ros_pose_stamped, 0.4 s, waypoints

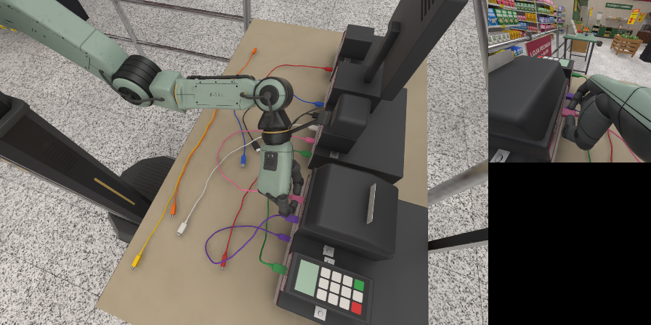R -14 -753 125, -6 -48 -88, -99 11 1, 3, tips 20 40 127, 25 71 131, 8 54 75, -14 52 67. Base. Camera -219 -719 679, 42 20 -89, 35 -94 -5
pose: {position: {x: -0.0141, y: -0.7535, z: 0.1252}, orientation: {x: 0.645, y: -0.722, z: 0.162, w: 0.189}}
gripper: {position: 0.0034}
thumb: {thumb_x: 0.0201, thumb_y: 0.0400, thumb_z: 0.1275}
index: {index_x: 0.0248, index_y: 0.0705, index_z: 0.1312}
middle: {middle_x: 0.0080, middle_y: 0.0544, middle_z: 0.0752}
ring: {ring_x: -0.0136, ring_y: 0.0516, ring_z: 0.0671}
base: {forward: 0.0000, left: 0.0000, turn_left: 0.000}

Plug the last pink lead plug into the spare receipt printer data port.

pose: {position: {x: -0.0130, y: -0.7514, z: 0.1330}, orientation: {x: 0.646, y: -0.722, z: 0.161, w: 0.187}}
gripper: {position: 0.0064}
thumb: {thumb_x: 0.0205, thumb_y: 0.0375, thumb_z: 0.1275}
index: {index_x: 0.0247, index_y: 0.0721, index_z: 0.1313}
middle: {middle_x: 0.0080, middle_y: 0.0544, middle_z: 0.0753}
ring: {ring_x: -0.0136, ring_y: 0.0516, ring_z: 0.0672}
